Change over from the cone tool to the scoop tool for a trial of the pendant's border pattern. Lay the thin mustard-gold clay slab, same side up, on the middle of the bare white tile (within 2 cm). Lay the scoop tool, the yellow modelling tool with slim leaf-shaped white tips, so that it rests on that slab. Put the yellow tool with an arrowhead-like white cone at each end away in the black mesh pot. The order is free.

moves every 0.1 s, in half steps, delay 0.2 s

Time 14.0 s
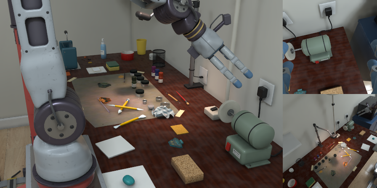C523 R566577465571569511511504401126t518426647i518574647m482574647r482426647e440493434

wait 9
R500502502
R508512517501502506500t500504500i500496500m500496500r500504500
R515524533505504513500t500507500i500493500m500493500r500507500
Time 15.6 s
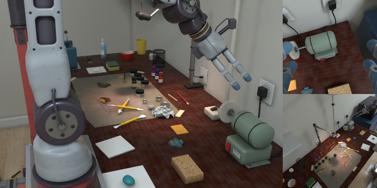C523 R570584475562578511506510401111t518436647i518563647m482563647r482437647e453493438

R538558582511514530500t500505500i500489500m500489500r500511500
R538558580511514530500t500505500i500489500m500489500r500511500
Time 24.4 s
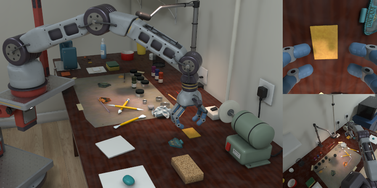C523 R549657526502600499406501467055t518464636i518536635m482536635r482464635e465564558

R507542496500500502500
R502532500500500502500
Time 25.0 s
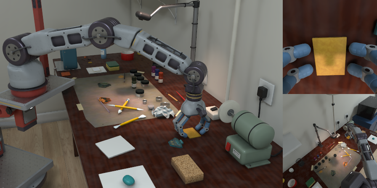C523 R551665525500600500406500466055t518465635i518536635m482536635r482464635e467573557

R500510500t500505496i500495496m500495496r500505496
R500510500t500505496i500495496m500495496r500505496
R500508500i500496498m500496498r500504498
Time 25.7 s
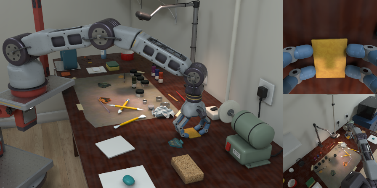C523 R551666525500600500406500466045t518469631i518530630m482530630r482470630e467574557

R498502500
R498498500t500502499i500494499m500494499r500505499
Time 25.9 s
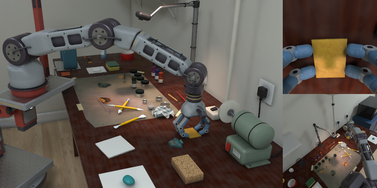C523 R551666525501600500406500466045t518469632i518530630m482530630r482470630e467574557

R500490500i500495499
R500482500t500503498m500495499
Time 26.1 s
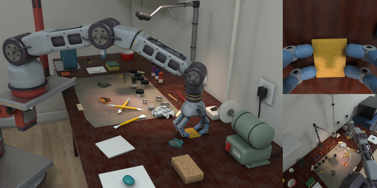C523 R551666525500600500406500466044t518469633i518529630m482529630r482471630e467573557

R500474500r500506498
R500468500500500498500i500496499m500496499
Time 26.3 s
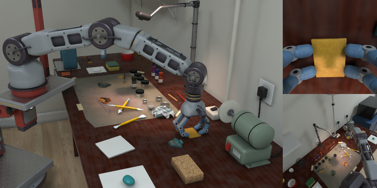C523 R551664525500600500406500466043t518469632i518528630m482528630r482470631e467573557

R500458500499500496500
R500452500499500496500
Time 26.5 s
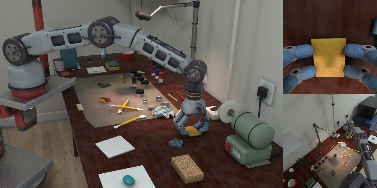C523 R551662525500600500406500466043t518469632i518528630m482529630r482470631e467571557

R500456500
R500468500500500498500
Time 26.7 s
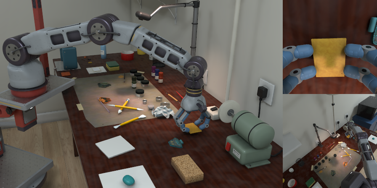C523 R551657525502600499406502466043t518469632i518528630m482529630r482470630e465566558

R500482500
hold
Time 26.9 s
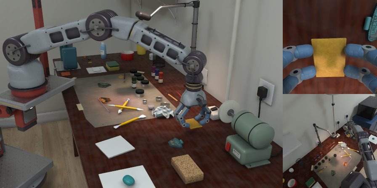C523 R551653525503600499406502466043t518469632i518528630m482529630r482470630e465564558

hold
hold
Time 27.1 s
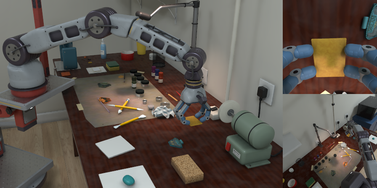C523 R551652525503600499406503466043t518469632i518528630m482529630r482470630e464564558

R498492500497500495500
R494484499495500487500
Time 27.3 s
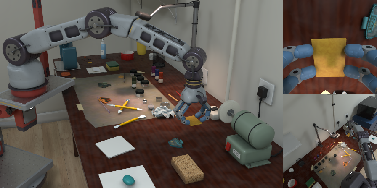C523 R551652525503600499406503466043t518469632i518528630m482529630r482470630e464564558

R483472496491500477500
R469474490490502473500
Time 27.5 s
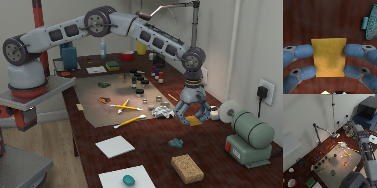C523 R551650525507600497406506466043t518470632i518528630m482529630r482471630e463559559

R446472485491504475500
R425480477491506479500
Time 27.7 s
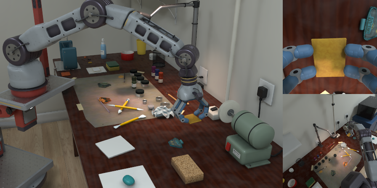C523 R548647524517598493407513466043t518470632i518529630m482529630r482471630e458548560

R408486471492508483500
R399494467494510489500
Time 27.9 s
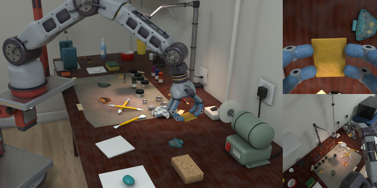C523 R541645522524597490407520468043t518470632i518529630m482529630r482471630e451538560

R394498466497510495500
R394498464498510498500
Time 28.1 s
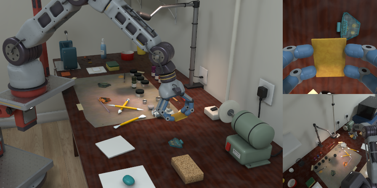C523 R531644519528595487407523470043t518470632i518529630m482529630r482471630e444530559

R394500464500512500500
R394500464500512502500
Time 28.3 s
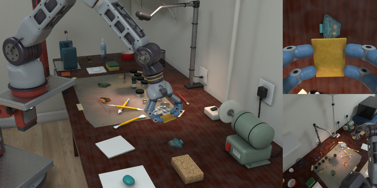C523 R520644515529595485407524473043t518470632i518529630m482529630r482471630e438525558

R396500463501512506500
R396500465504514507500
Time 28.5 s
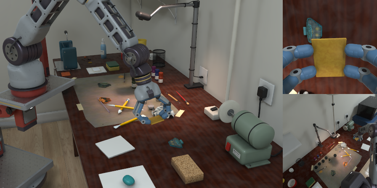C523 R509644511528595484406524478043t518470632i518529630m482529630r482471630e433521557

R396504465506514511500
R398512465507514515500
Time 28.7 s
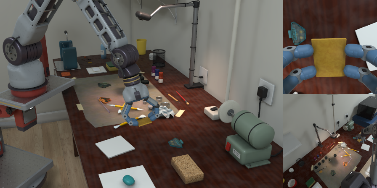C523 R499644508525595484404522482043t518470632i518529630m482529630r482471630e428518555

R415536467513512522500
R437560475518510525500
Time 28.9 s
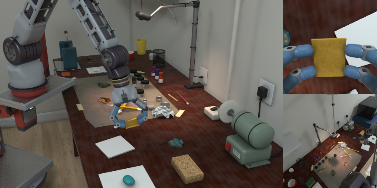C523 R488645504520597485403518488043t518470632i518529630m482529630r482471630e424517553

R468576484520506524500
R489574494517502521500
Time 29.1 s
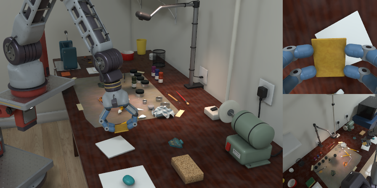C523 R481651502512599491401511492043t518470632i518529630m482529630r482471630e425520548

R500560498512500516500
R500542500506500509500
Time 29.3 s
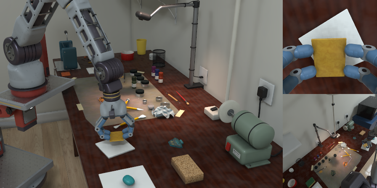C523 R479659501504600497400504494043t518470632i518529630m482529630r482471630e429526543

R500522502
hold
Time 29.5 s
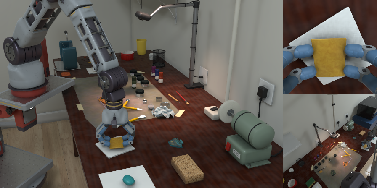C523 R479664501500600500400500494043t518470632i518529630m482529630r482471630e432530541

R500504500
hold
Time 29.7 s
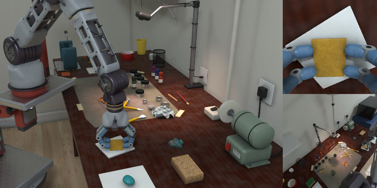C523 R479664501500600500400500494043t518470631i518529630m482529630r482471630e432530541

Rt500502499i500497499m500496499r500504499
R500500500t500501500i500499500m500499500r500501500
R500498500t500499500i500501500m500501500r500499500
R500494500
R500490500t500498500i500502500m500502500r500498500
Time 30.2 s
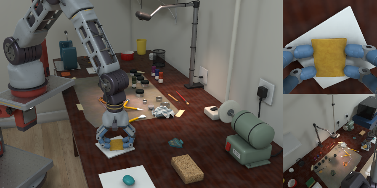C523 R479664501500600500400500494043t518470631i518529631m482529630r482471630e432530541

R500482500498500498500t500497502i500504502m500504502r500496503
R500472502497498495500t500497502i500505503m500505503
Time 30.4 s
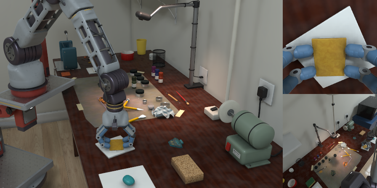C523 R479664501500600500400500494044t518469631i518529630m482530630r482470630e432530541

R502450508491492486500i500504503m500504503r500497503
R500432518485482479500
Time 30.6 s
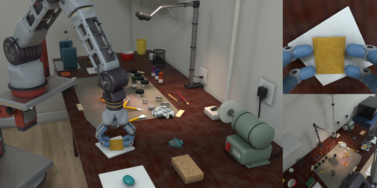C523 R479661501502600499400502493050t518467633i518532632m482533632r482467632e430528543

R503426542482470475500r500499501
R507436568483458477500
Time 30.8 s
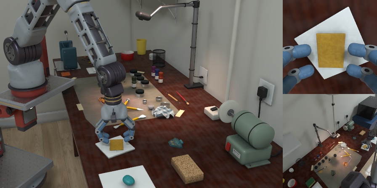C523 R479654503509599494401508487052t518466633i518534634m482534634r482466634e426521547

R509458590486450485500
R512478604488446492500t500500501
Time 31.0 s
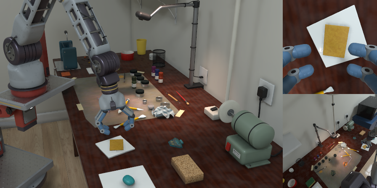C523 R480647509519598489405515473052t518466633i518534634m482535634r482465634e421514554

R516494609491444496500
R516498611491444498500
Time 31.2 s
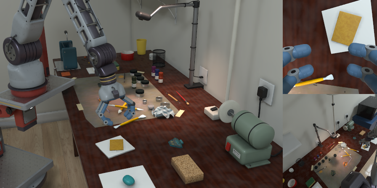C523 R482645519524597489412516455053t518466633i518534634m482535634r482465634e419511560

R516500609492444500500
R515500607492444500500
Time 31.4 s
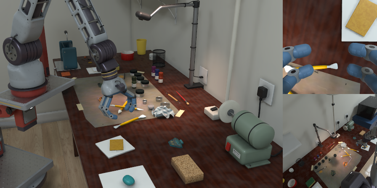C523 R483644531527596491423515438053t518466634i518534634m482535634r482465634e419509565

R515500605492444502500
R515500605490444502500
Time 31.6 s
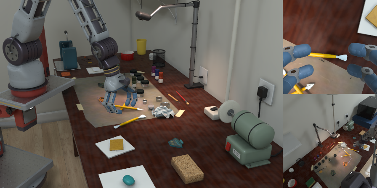C523 R485644542528596493437513423053t518466634i518534634m482535634r482465634e419507570

R515500605490444502500
R514502603492444500500
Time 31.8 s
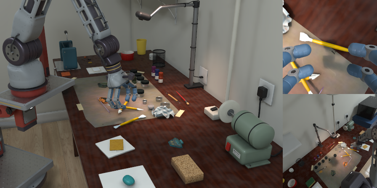C523 R487644553528596495454509412053t518466634i518534634m482535634r482465634e419507575

R517512597492446500500
R517522588492448500500
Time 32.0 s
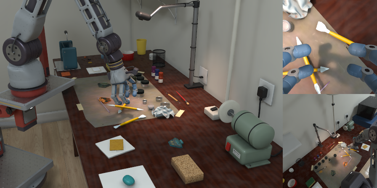C523 R488645563529596497472505404053t518466634i518534634m482535634r482465634e420506580

R514536563492460500500
R510540535494474499500
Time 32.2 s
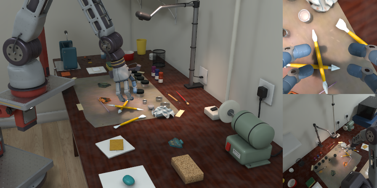C523 R490647573529596499490502400053t518466634i518534634m482535634r482465634e423507583

R505528515
R501510506500496500500
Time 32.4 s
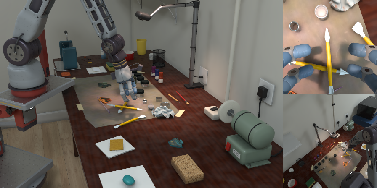C523 R491651577529596500501499400053t518466634i518534634m482535634r482465634e427509584

hold
hold
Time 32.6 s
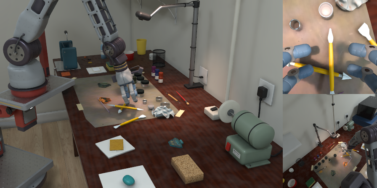C523 R491653578529596500502499400053t518466634i518534634m482535634r482465634e428510585

R504510499500502502500t500502498i500498498m500498498r500502498
R505524497501502504500t500505497i500495497m500494497r500505497
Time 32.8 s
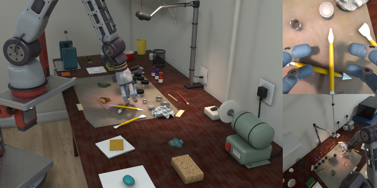C523 R491653578529596500503499400053t518466634i518534634m482535634r482465634e428510585

R505534497501500506500t500508497i500491497m500491497r500509497
R505532497501500506500t500510498i500489498m500489498r500510498
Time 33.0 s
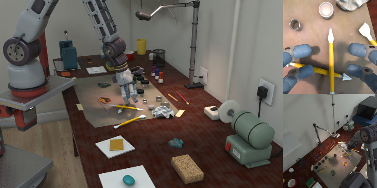C523 R492655577528596500502500400049t518468633i518533632m482533632r482467633e430512584

R506532499i500490499m500490499r500510499
R506528499499500504500t500505500i500495500m500495500r500506500
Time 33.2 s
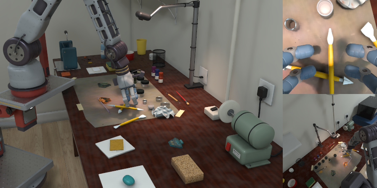C523 R492658577526597501502500400037t518473631i518527631m482527631r482473631e433514584

R506524499t500504500i500495500m500495500r500505500
R504518499500500502500t500501500r500503500
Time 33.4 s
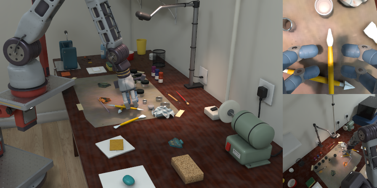C523 R493661577525597500502500400028t518477631i518522630m482522630r482478631e436516583

R502512500t500501500
Rt500498499r500502499
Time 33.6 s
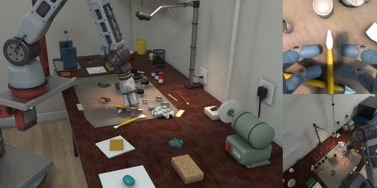C523 R493663577524597500502500400024t518479631i518520631m482520631r482480631e438518583

Rt500502499i500495498m500495498r500505498
Rt500502500i500500501m500500501r500501500
